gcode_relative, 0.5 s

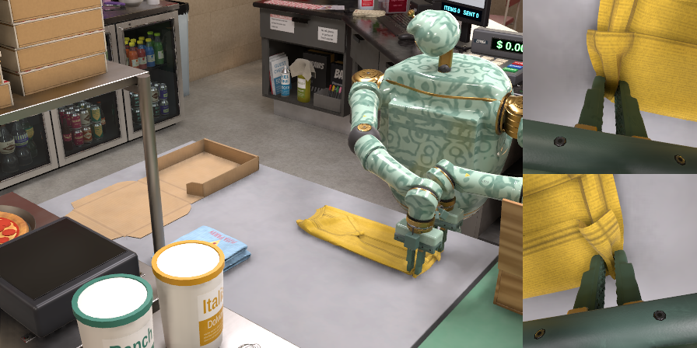R 512 132 868, 2 -1 -100, 9 100 -1, 12. L 376 138 867, 0 1 -100, -7 -100 -1, 13. Base. Camera 1872 635 1810, -73 -53 -43, -58 81 -1

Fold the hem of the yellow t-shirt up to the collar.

T1 G91 G1 X0.2 Y0.0 Z1.0 A0.0 B0.0 C0.0 S6.2
T2 G91 G1 X0.6 Y0.1 Z1.7 A0.0 B0.0 C0.0 S6.9
